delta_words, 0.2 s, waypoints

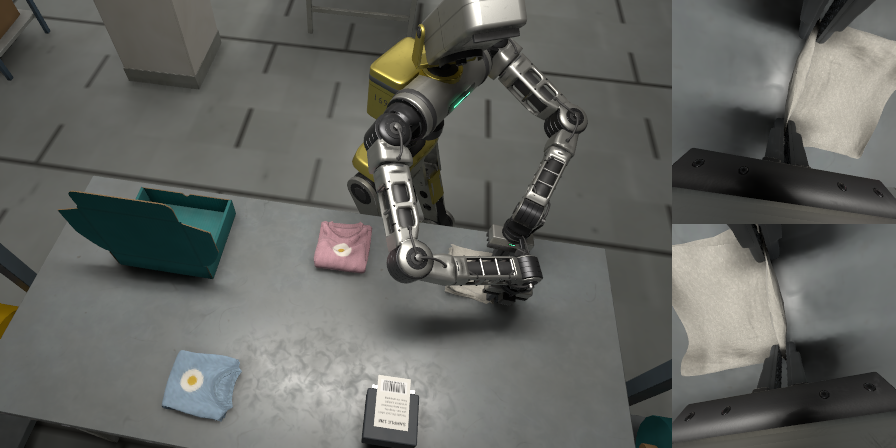R 428 1193 525, -7 99 12, 98 9 -17, 8. L 456 1192 639, -12 99 -9, -98 -11 18, 4. Base. Camera 1207, 0 84 54, 100 0 0

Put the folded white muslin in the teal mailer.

R left 2 down 1 near 1 cw 1 close 3 L left 1 away 2 cw 1 tipright 1 close 4
